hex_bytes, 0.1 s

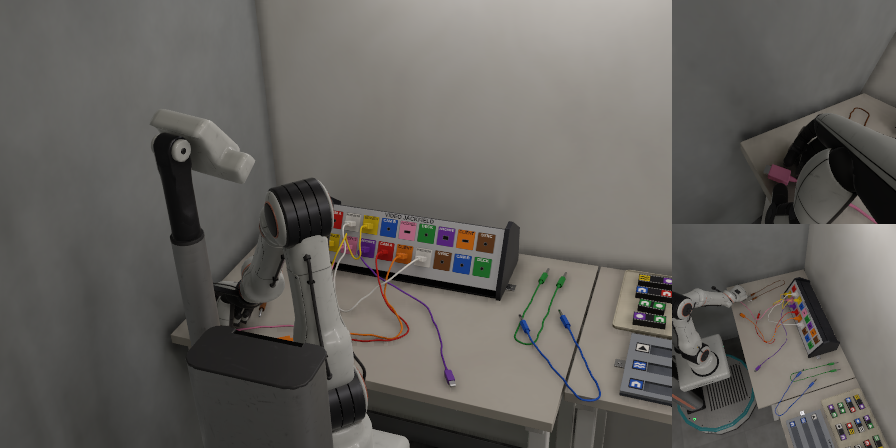R -371 1180 1568, -40 91 -8, -21 0 98, 16, tips 25 40 154, 25 93 156, 9 62 106, -14 57 94, -30 56 85. Base. Camera 1178, -3 50 87, 100 7 0

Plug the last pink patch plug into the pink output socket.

800800800800800800E1E7FE8107F58087DF7F78007FF7EC8017FE7F0800800800800800800
